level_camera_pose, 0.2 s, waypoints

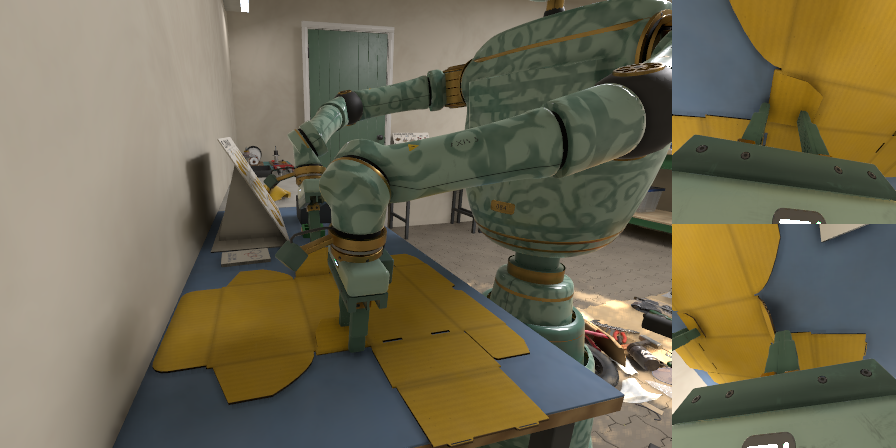R -45 219 662, 8 95 -32, -23 32 92, 0. L 19 260 397, -4 99 13, -23 -14 96, 40. Base. Camera 278, 0 27 96, 100 1 0
R489555416508595468477532592000 L505565349496599513477486596040 B500500500

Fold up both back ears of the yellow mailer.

R491554409509593465478537590023 L505566350497599514477486596040
